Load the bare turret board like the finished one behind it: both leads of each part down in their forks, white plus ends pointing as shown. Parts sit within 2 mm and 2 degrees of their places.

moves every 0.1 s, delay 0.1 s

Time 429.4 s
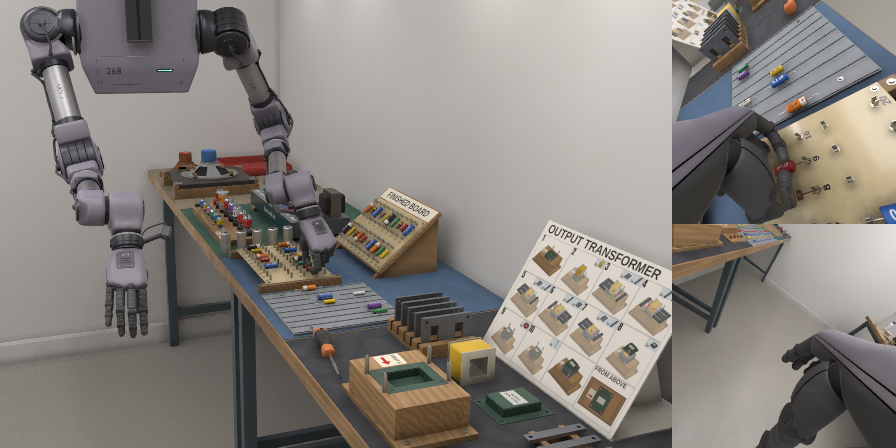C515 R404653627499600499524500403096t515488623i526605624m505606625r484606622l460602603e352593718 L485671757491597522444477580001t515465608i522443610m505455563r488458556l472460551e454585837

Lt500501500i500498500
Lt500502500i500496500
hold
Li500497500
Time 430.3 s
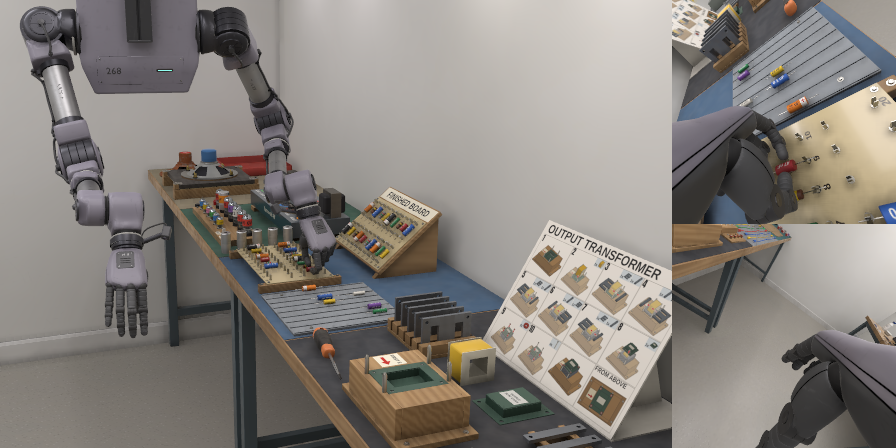C515 R404653627499600499524500403096t515488623i526605624m505606625r484606622l460602603e352593718 L485670757491597522444477580006t515468608i522438610m505455563r488458556l472460551e455585838

L500483498499504501500t500501500i500501500m500502507r500501505l501502505
L500488496499508502500m500501507r500501506l500501505
L500493495498512503500m500500505r500501505l500501504
L500497494497515503500m500499504r500501504l500500503
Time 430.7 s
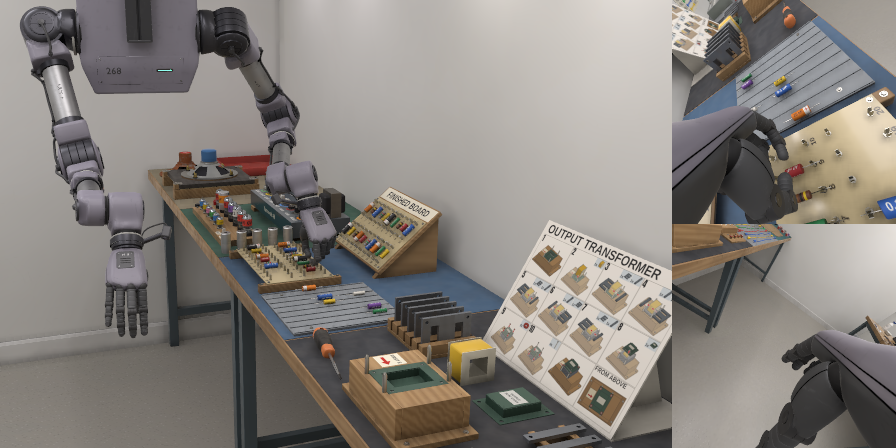C515 R404653627499600500524500403096t515488623i526605624m505606625r484606622l460602603e352593718 L485664756491597521449477583005t515468608i522439610m505457570r489459562l473462556e460581840

L500499493497516503500
L500500492497517504500r500500501
L500499492497517504500
L501499492497518504500
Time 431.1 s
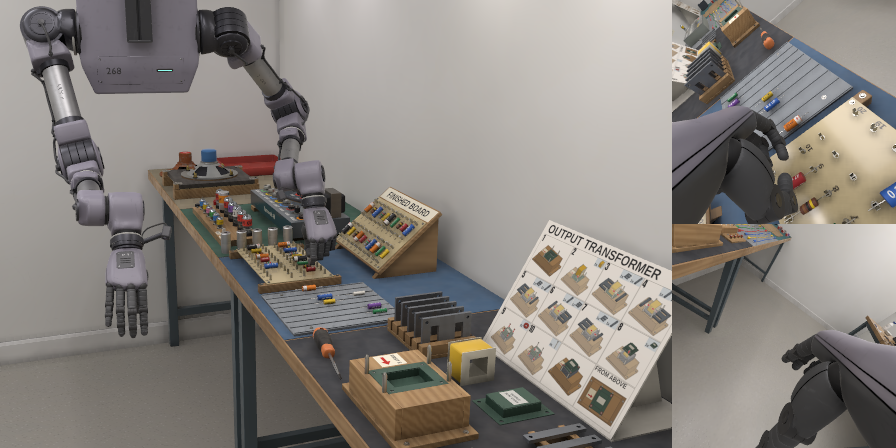C515 R404653627499600499524500403096t515488623i526605624m505606625r484606622l460602603e352593718 L485663753491598520470479593006t515469608i522439610m505456574r489460566l473462559e468577839

L501500492497518504500
L500500492497518504500
L500500492497518503500
L500500492496518503500
